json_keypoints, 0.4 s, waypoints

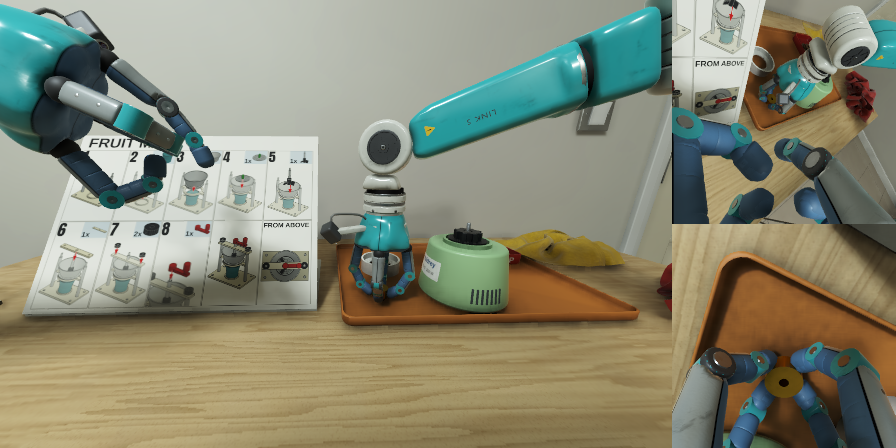R 488 -98 19, -1 0 -100, 93 -37 -1, 18, tips 0 -16 122, 16 0 121, 0 16 122, -15 0 121. L 394 106 216, 45 -76 -47, 23 -41 88, 6, tips 0 0 123, 19 0 91, 0 -19 91, -19 0 91. Base. Camera 170 -6 207, 97 -7 -24, -7 -100 0
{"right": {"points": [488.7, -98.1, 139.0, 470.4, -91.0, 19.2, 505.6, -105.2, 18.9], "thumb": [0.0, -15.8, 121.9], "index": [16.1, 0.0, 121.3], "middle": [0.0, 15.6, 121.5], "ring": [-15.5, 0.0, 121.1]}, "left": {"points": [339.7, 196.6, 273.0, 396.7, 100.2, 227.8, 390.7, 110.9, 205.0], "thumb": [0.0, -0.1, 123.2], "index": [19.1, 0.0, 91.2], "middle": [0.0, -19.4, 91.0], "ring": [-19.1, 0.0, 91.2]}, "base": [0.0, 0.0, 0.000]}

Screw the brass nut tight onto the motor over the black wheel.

{"right": {"points": [488.9, -104.3, 192.4, 477.1, -102.8, 72.5, 500.0, -106.2, 72.4], "thumb": [0.0, 3.1, 110.6], "index": [-9.8, 0.0, 104.5], "middle": [0.0, -11.2, 103.8], "ring": [10.3, 0.0, 104.3]}, "left": {"points": [339.2, 196.6, 273.0, 396.1, 100.3, 227.7, 390.2, 110.8, 205.2], "thumb": [0.0, -0.9, 122.6], "index": [19.2, 0.0, 91.1], "middle": [0.0, -19.2, 92.5], "ring": [-19.2, 0.0, 91.1]}}
